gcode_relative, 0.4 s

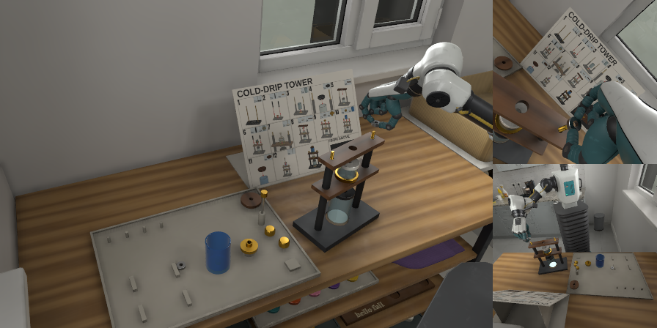R 450 -403 284, 0 0 -100, 98 -21 0, 7, tips 17 31 107, 18 62 108, 6 45 63, -10 43 56, -22 41 51. Base. Camera 137 508 825, 50 -63 -60, -77 -64 4

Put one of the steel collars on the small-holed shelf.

G91 G1 X-0.4 Y-0.2 Z-8.2 A0.0 B0.0 C0.0 S0.0
